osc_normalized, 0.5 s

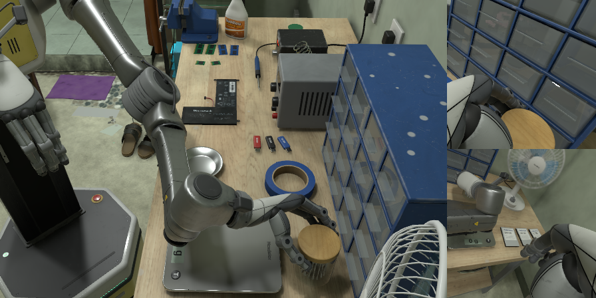R 514 -50 253, 0 0 -100, 100 0 0, 104, tips 9 -10 133, 25 112 135, 7 113 135, -11 113 131. L 905 226 82, 83 12 -55, 14 -99 0, 65, tips 12 -9 134, 25 -90 135, 6 -91 136, -12 -89 131. Camera 1076 -169 697, -53 50 -69, 69 72 0

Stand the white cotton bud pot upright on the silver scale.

[0.000, 0.000, 0.000, 0.000, 0.000, 0.000, -1.00, 0.000, 0.000, 0.000, 0.000, 0.000, 0.000, 0.000, 0.000, 0.000, 0.000, 0.000, 0.000, -0.290, -0.194, 0.255, 0.009, -0.005, -0.167, 0.03, 0.000, 0.000, 0.000, 0.000, 0.000, 0.000, 0.000, 0.000, 0.000, 0.000, 0.000, 0.000]
